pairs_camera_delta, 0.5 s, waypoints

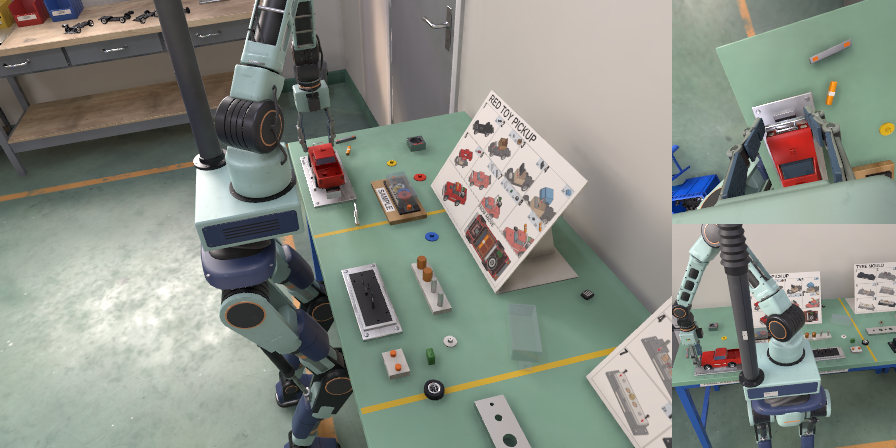R -56 -249 1536, 10 77 63, 97 -20 10, 69. Base. Camera 835, -9 -77 -63

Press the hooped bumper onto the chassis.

position x=+2 y=+10 z=+5 rotation rx=-0.1 ry=-0.4 rz=-0.3 grip=-10 | base forward=+0 left=+1 turn_left=+0.0
